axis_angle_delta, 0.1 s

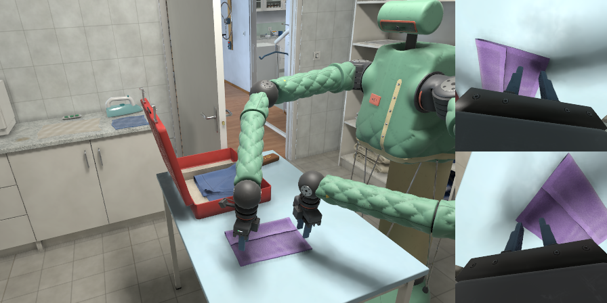R 877 192 73, 1 -15 -99, -65 -75 10, 33. L 658 214 69, -1 -18 -98, 7 98 -17, 33. Base. Camera 1218 1010 808, -31 -86 -41, -93 36 -4

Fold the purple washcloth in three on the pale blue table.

right position: 0.2 0.4 -0.4; rotation: 0.18 0.16 0.97 8.4
left position: 0.0 0.4 -0.3; rotation: 0.99 -0.17 0.00 1.7
base: 0.0 0.0 0.0
